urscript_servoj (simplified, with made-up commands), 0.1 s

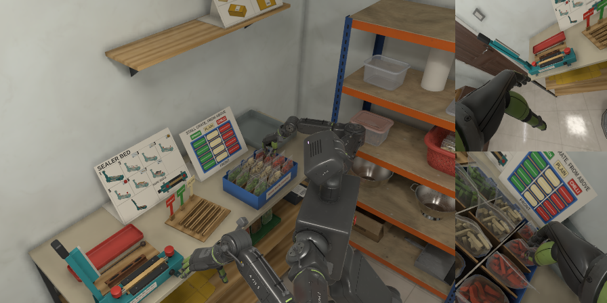R joints 107 102 -113 96 85 -48 1, 385 -574 106, -2 0 -100, 100 -10 -2, 3, tips 14 38 124, 21 56 126, 4 55 125, -10 40 66, -21 39 59. L joints 50 113 -15 131 107 -75 33, 307 358 345, 0 0 -100, -100 0 0, 96, tips 15 12 123, 21 -106 124, 4 -106 125, -13 -107 122, -28 -104 102. Torso joints 398. Base. Camera -59 1019 1361, 31 -74 -60, -93 -37 -4
right: servoj([1.8745, 1.7862, -1.9744, 1.6816, 1.4889, -0.8445, 0.0120])
right: rq_move(248)
right: set_thumb([0.014, 0.038, 0.124])
right: set_index([0.021, 0.056, 0.126])
right: set_middle([0.004, 0.055, 0.125])
right: set_ring([-0.010, 0.040, 0.066])
right: set_little([-0.021, 0.039, 0.059])
left: servoj([0.8734, 1.9660, -0.2622, 2.2844, 1.8588, -1.3108, 0.5793])
left: rq_move(0)
left: set_thumb([0.015, 0.012, 0.123])
left: set_index([0.021, -0.106, 0.124])
left: set_middle([0.004, -0.106, 0.125])
left: set_ring([-0.013, -0.107, 0.122])
left: set_little([-0.028, -0.104, 0.102])
set_torso([0.398])
set_base([0.000, 0.000, 0.0000])

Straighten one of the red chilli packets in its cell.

right: rq_move(255)
right: set_thumb([0.015, 0.041, 0.123])
right: set_index([0.021, 0.052, 0.124])
right: set_middle([0.004, 0.052, 0.123])
right: set_little([-0.021, 0.040, 0.059])
